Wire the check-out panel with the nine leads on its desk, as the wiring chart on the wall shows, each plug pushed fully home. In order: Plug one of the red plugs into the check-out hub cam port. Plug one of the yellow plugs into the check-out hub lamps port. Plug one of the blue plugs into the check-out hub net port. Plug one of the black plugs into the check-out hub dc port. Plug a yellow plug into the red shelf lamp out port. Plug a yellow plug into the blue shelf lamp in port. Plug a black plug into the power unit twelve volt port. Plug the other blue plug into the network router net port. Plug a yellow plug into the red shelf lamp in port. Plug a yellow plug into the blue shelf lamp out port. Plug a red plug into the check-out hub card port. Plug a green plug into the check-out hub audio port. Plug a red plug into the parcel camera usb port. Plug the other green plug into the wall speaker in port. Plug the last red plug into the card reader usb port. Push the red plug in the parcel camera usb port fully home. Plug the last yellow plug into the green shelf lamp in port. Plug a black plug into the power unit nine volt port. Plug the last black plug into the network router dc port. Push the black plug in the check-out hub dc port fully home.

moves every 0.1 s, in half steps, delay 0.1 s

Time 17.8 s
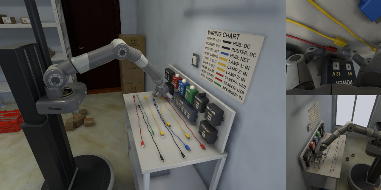C526 R551665567534586537433495574044t500465657i530626655m500533660r470621660e466544495

hold
Rt500499501i500497503
hold
Rt500505501m500496500r500504497
Rt500506501i500498502m500495500
R496512500m500495500
Rt500504500i500498502m500495500
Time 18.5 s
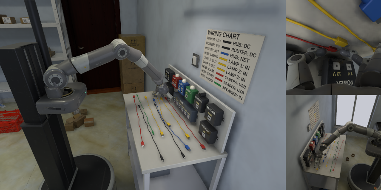C526 R551665566534586537433495574037t500469657i530627655m500529660r470624658e466544494

Rm500495500
Rt500503500m500495500
Rt500501500i500497503m500496498r500499500
Rt500506497i500493506m500487493r500495504
Rt500511495m500478488r500493506
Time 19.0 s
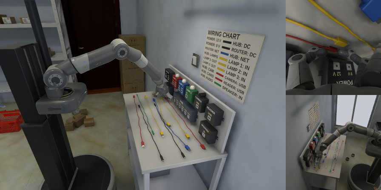C526 R551665566534586537433495574032t500471657i530627655m500526661r470623658e466544494

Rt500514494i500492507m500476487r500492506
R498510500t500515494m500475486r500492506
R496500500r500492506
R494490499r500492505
